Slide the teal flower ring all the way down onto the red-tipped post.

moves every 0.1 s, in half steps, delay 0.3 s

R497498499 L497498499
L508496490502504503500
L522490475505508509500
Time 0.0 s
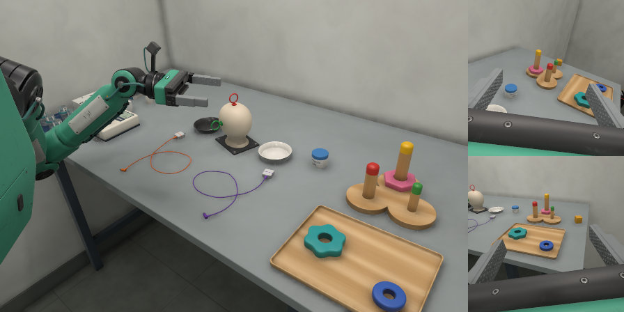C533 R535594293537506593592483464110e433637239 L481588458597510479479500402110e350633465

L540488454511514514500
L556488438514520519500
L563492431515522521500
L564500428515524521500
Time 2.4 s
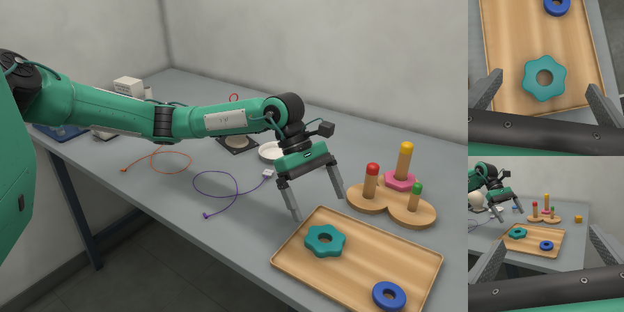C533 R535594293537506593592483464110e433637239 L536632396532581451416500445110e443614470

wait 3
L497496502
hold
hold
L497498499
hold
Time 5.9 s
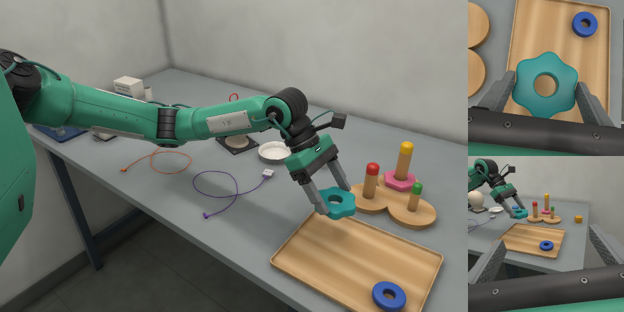C533 R535594293537506593592483464110e433637239 L546623400546581464439500421079e448612467

L555482563502466499500
L556490564500466500500
L550498559500470500500
L542500549501474497500
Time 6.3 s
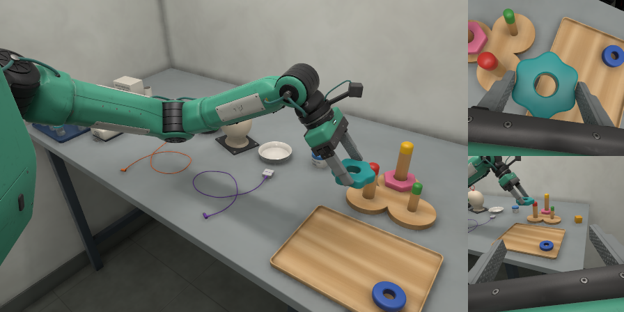C533 R535594293537506593592483464110e433637239 L558616413554581477462500408079e453608465

L533504539501482497500
L524504528
L512502516
L503500505
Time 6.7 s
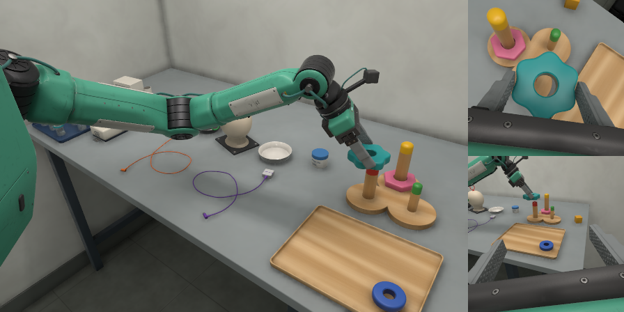C533 R535594293537506593592483464110e433637239 L568616425558581489482500402079e457605463

hold
L497498499
hold
L498506501
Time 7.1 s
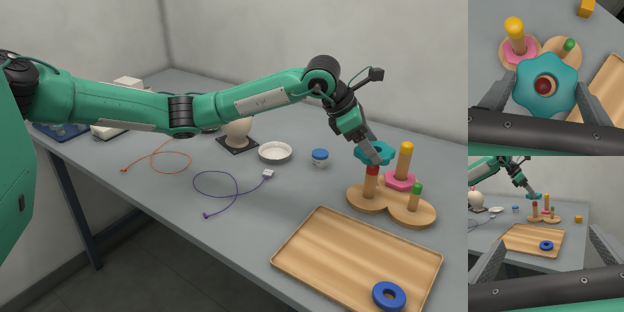C533 R535594293537506593592483464110e433637239 L571617428558581490483500401079e457605463

L500520500
L500526500
L500526500
L498526501
L497530499
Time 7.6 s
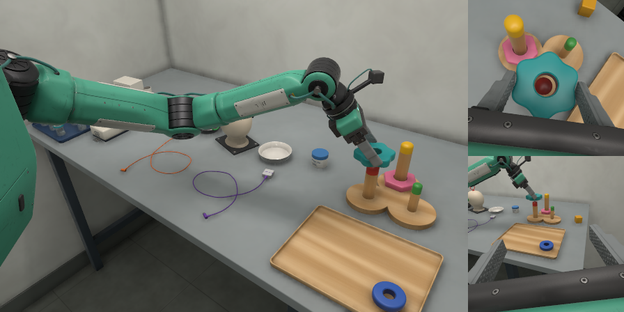C533 R535594293537506593592483464110e433637239 L571620428558581490483500401079e456606463

L497540499
L497552499
L498560501
L498562501
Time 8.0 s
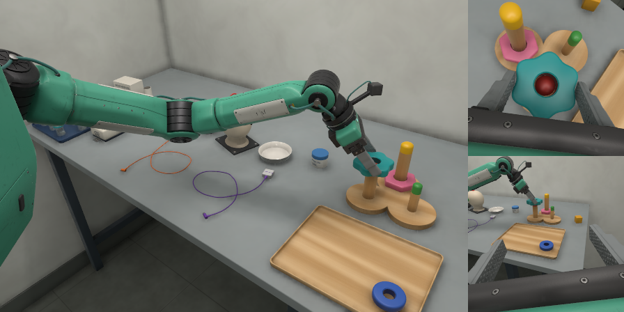C533 R535594293537506593592483464110e433637239 L572627428558581490483500401079e455609462

L498552501
L497538499
L497524499
L497516499
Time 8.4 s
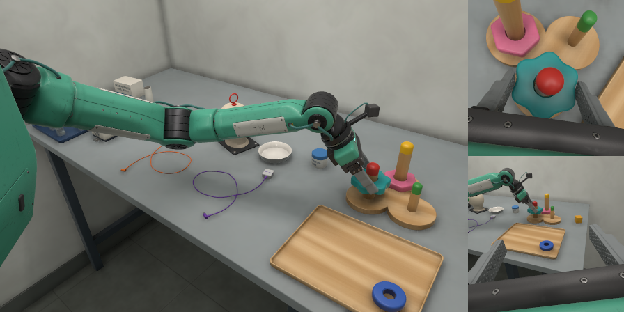C533 R535594293537506593592483464110e433637239 L572641428558581490483500401079e452613461

L498508501
hold
hold
L498498501
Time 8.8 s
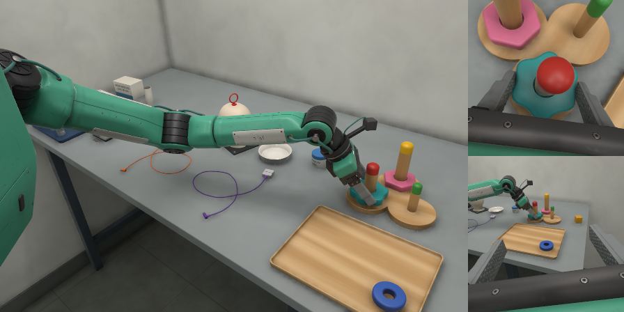C533 R535594293537506593592483464110e433637239 L572646428558581490483500401079e451615461

hold
hold
hold
hold
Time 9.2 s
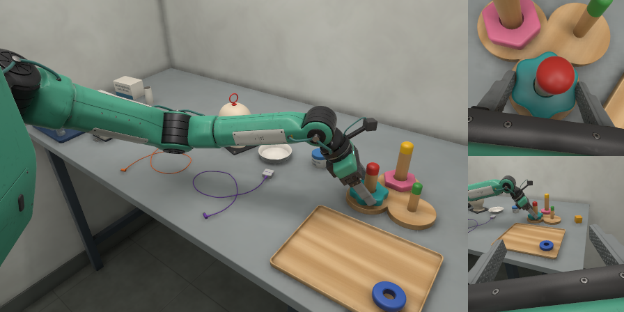C533 R535594293537506593592483464110e433637239 L572646428558581490483500401079e452614461

L498498501500500500516
hold
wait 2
L495492499
L490482499
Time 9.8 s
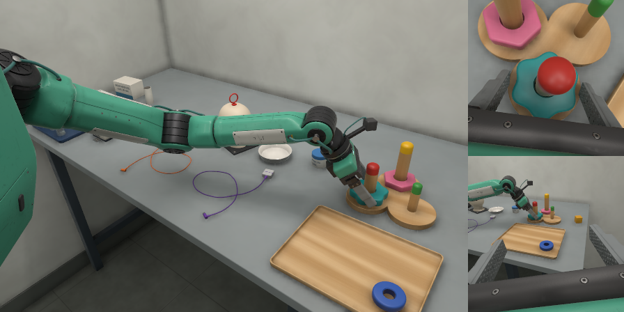C533 R535594293537506593592483464110e433637239 L572646428558581490483500401095e452614461

L485466502
L477446505
L470430504
L461418505
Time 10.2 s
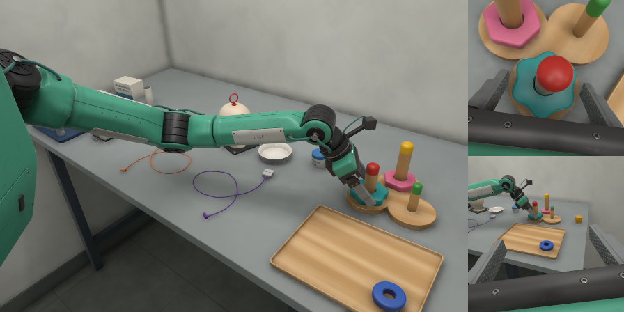C533 R535594293537506593592483464110e433637239 L570643428558581490483500401095e451614462

L455412506
L451414509
L453424508
L461440505
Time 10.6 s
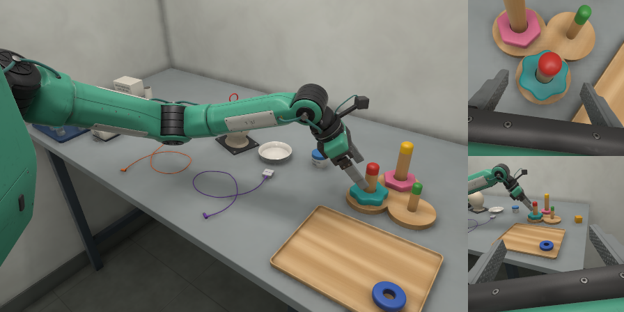C533 R535594293537506593592483464110e433637239 L563628429558581490484500401095e448609469

L474462504
L489482502
hold
hold
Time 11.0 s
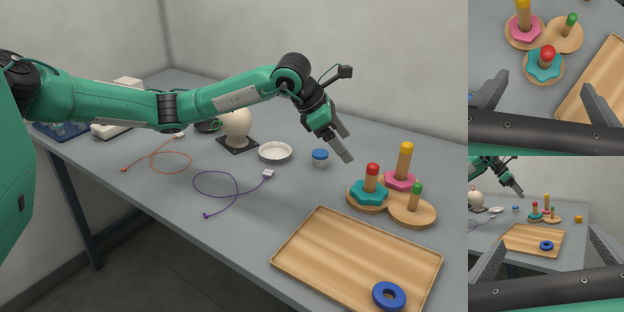C533 R535594293537506593592483464110e433637239 L555613431559580490483500401095e446605474

L497498499
hold
hold
hold
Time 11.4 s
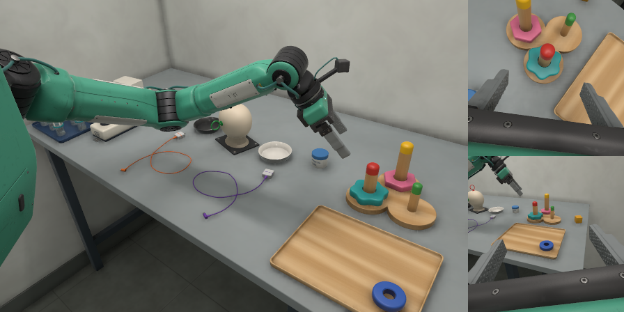C533 R535594293537506593592483464110e433637239 L554612431558581490483500401095e446605475

hold
hold
hold
hold
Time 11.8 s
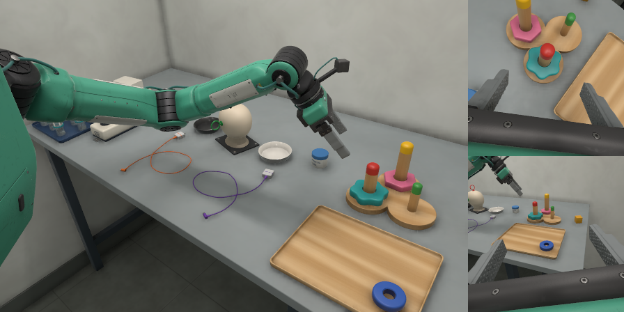C533 R535594293537506593592483464110e433637239 L554612431558581490483500401095e446605475

hold
hold
hold
hold
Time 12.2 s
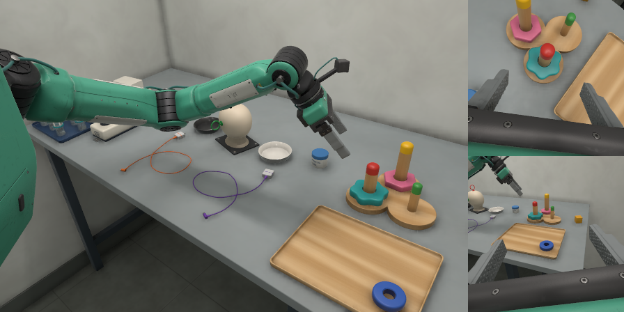C533 R535594293537506593592483464110e433637239 L554612431558581490483500401095e446605475

done
